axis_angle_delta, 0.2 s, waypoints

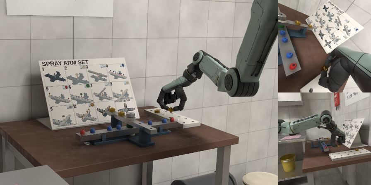R 681 -75 60, 1 0 -100, 84 54 1, 8, tips 22 36 128, 24 74 131, 8 53 76, -14 51 67. Base. Camera -762 998 487, 83 -52 -19, -53 -85 3

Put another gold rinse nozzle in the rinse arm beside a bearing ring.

position: -4.6 7.6 1.4; rotation: 0.01 0.02 1.00 18.1; gripper: 0.0; thumb: 0.1 0.8 -0.4; index: 0.2 -1.0 -0.4; middle: 0.0 0.0 0.0; ring: 0.0 0.0 0.0
base: 0.0 0.0 0.0
